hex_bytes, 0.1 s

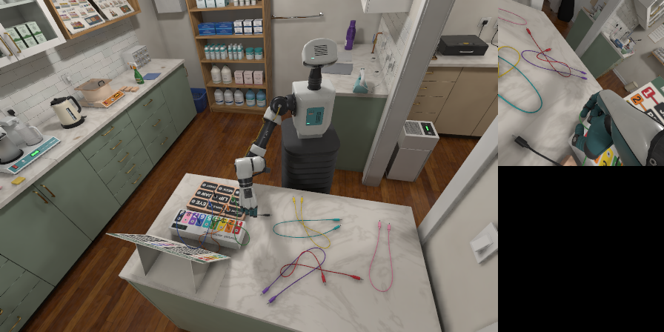R -61 888 648, 0 100 0, 14 0 -99, 5, tips 18 33 106, 18 62 108, 7 43 74, -10 41 66, -21 39 60. Base. Camera 1898, -6 68 73, 100 9 0

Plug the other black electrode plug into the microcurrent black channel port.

85078F8C47FE7EF7FEF16800800800800800800800800800800800800800800800800800800
